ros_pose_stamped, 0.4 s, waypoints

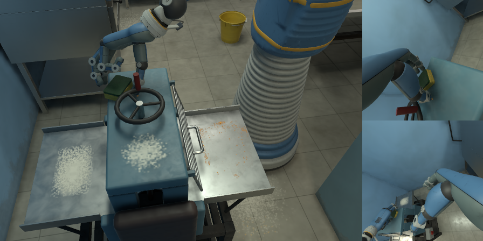R 831 -64 1386, -3 88 -47, 90 -17 -39, 154, tips 26 -17 196, 37 167 199, 7 168 200, -22 168 194. L 875 492 1132, 30 45 -84, -89 45 -7, 99, tips 26 -12 198, 42 -137 200, 11 -137 200, -19 -65 106. Camera 777 1251 1753, -10 -66 -74, -99 16 -1
right_pose: {position: {x: 0.8308, y: -0.0642, z: 1.3861}, orientation: {x: -0.719, y: -0.466, z: -0.265, w: 0.442}}
right_gripper: {position: 0.1536}
right_thumb: {thumb_x: 0.0263, thumb_y: -0.0173, thumb_z: 0.1964}
right_index: {index_x: 0.0371, index_y: 0.1670, index_z: 0.1985}
right_middle: {middle_x: 0.0070, middle_y: 0.1678, middle_z: 0.1996}
right_ring: {ring_x: -0.0221, ring_y: 0.1684, ring_z: 0.1937}
left_pose: {position: {x: 0.8753, y: 0.4917, z: 1.1318}, orientation: {x: -0.509, y: 0.813, z: 0.119, w: 0.257}}
left_gripper: {position: 0.0990}
left_thumb: {thumb_x: 0.0262, thumb_y: -0.0121, thumb_z: 0.1985}
left_index: {index_x: 0.0419, index_y: -0.1371, index_z: 0.2002}
left_middle: {middle_x: 0.0110, middle_y: -0.1369, middle_z: 0.1996}
left_ring: {ring_x: -0.0186, ring_y: -0.0647, ring_z: 0.1063}

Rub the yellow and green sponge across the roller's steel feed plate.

right_pose: {position: {x: 0.8309, y: -0.0638, z: 1.3860}, orientation: {x: -0.719, y: -0.466, z: -0.265, w: 0.442}}
left_pose: {position: {x: 0.8671, y: 0.4793, z: 1.1588}, orientation: {x: -0.509, y: 0.813, z: 0.119, w: 0.257}}
left_gripper: {position: 0.1000}
left_thumb: {thumb_x: 0.0265, thumb_y: -0.0121, thumb_z: 0.1984}
left_index: {index_x: 0.0419, index_y: -0.1368, index_z: 0.2002}
left_middle: {middle_x: 0.0110, middle_y: -0.1370, middle_z: 0.1996}
left_ring: {ring_x: -0.0185, ring_y: -0.0647, ring_z: 0.1065}
